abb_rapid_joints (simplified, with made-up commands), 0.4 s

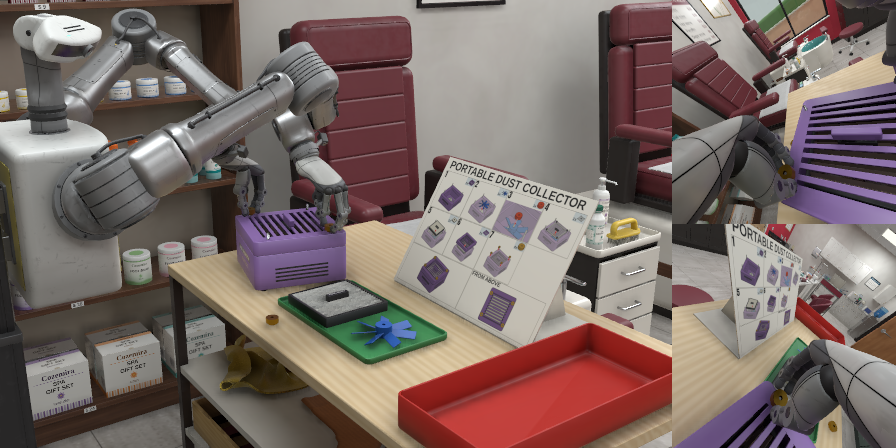R joints 114 23 -111 73 -76 95 -37, 616 -30 136, 0 1 -100, 15 -99 -1, 24, tips 15 29 134, 26 69 135, 6 70 135, -11 47 60. L joints 114 61 -109 124 -110 73 -65, 529 182 133, -1 -2 -100, -91 -42 1, 17, tips 16 -33 134, 26 -65 135, 7 -67 135, -11 -46 60. Torso joints 644. Base. Camera -276 -1427 669, 52 80 -31, 84 -55 -1
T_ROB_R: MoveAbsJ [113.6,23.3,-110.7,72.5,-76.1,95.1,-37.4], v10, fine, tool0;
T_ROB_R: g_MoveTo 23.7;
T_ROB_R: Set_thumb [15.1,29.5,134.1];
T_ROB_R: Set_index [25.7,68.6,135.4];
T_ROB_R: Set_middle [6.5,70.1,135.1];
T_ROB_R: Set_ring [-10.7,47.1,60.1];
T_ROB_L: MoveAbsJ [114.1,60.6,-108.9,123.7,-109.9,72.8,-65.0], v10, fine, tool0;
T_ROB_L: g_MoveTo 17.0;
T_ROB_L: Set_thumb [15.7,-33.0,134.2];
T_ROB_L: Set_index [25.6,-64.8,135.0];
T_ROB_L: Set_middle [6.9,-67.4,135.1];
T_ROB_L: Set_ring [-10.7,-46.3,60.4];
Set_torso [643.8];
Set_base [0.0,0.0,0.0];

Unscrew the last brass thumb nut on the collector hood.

T_ROB_R: MoveAbsJ [105.8,18.7,-111.2,50.1,-54.8,110.0,-4.5], v300, fine, tool0;
T_ROB_R: g_MoveTo 29.6;
T_ROB_R: Set_thumb [15.0,28.2,134.1];
T_ROB_R: Set_index [25.7,73.8,135.4];
T_ROB_R: Set_middle [6.5,73.2,135.2];
T_ROB_R: Set_ring [-10.7,44.1,67.1];
T_ROB_L: MoveAbsJ [112.0,48.1,-109.0,107.2,-87.2,93.6,-28.6], v200, fine, tool0;
T_ROB_L: g_MoveTo 2.1;
T_ROB_L: Set_thumb [16.5,-48.0,129.5];
T_ROB_L: Set_index [24.5,-59.5,133.4];
T_ROB_L: Set_middle [6.0,-60.8,133.1];
T_ROB_L: Set_ring [-10.7,-46.3,60.3];
Set_base [-0.1,0.2,0.0];
